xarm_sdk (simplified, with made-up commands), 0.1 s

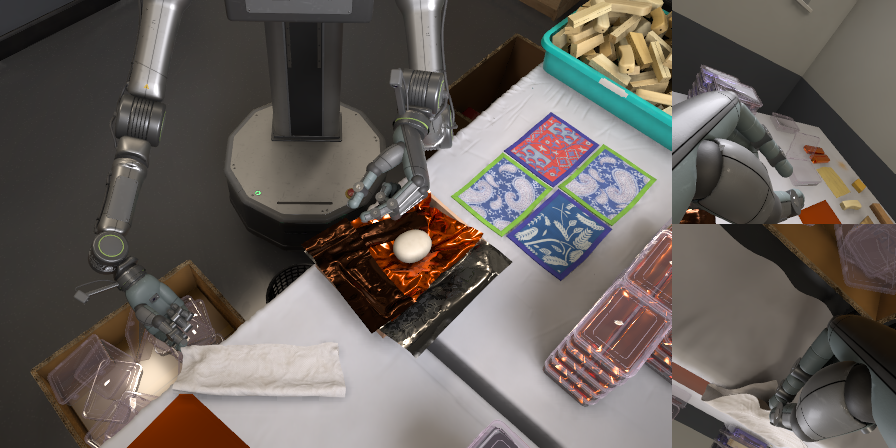R 910 -219 747, 66 70 25, 17 19 -97, 0, tips 15 48 149, 21 60 149, 7 53 75, -12 51 67, -26 50 61. L 797 127 1065, 55 -76 -34, -82 -57 -5, 5, tips 18 -39 148, 18 -73 149, 8 -52 88, -12 -48 78, -26 -46 71. Camera 1337 61 1842, -55 2 -84, 1 100 2
right.set_servo_cartesian([909.8, -219.3, 747.4, -75.3, 0.6, -43.1])
right.set_gripper_position(0)
right.move_thumb(14.9, 48.5, 148.6)
right.move_index(21.3, 59.8, 149.2)
right.move_middle(7.5, 53.3, 74.6)
right.move_ring(-11.9, 50.8, 66.7)
right.move_little(-26.1, 49.5, 60.7)
left.set_servo_cartesian([796.6, 126.6, 1065.0, -171.9, -69.8, -62.6])
left.set_gripper_position(38)
left.move_thumb(18.4, -39.2, 147.9)
left.move_index(18.4, -72.5, 149.4)
left.move_middle(7.5, -51.6, 88.5)
left.move_ring(-11.8, -48.1, 78.4)
left.move_little(-25.7, -46.3, 70.7)

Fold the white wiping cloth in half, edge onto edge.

right.set_servo_cartesian([921.4, -216.7, 778.7, -77.6, -0.4, -42.4])
right.move_thumb(19.1, 65.5, 142.9)
right.move_index(22.7, 44.6, 143.1)
right.move_middle(7.5, 52.8, 75.1)
right.move_ring(-12.0, 51.0, 66.7)
right.move_little(-25.6, 49.5, 60.6)
left.set_servo_cartesian([796.7, 126.9, 1064.8, -171.9, -69.8, -62.5])
left.move_thumb(18.3, -39.3, 147.9)
left.move_index(18.1, -72.6, 149.6)
left.move_middle(7.4, -52.0, 88.0)
left.move_ring(-11.8, -48.1, 78.5)
left.move_little(-25.5, -46.3, 70.7)
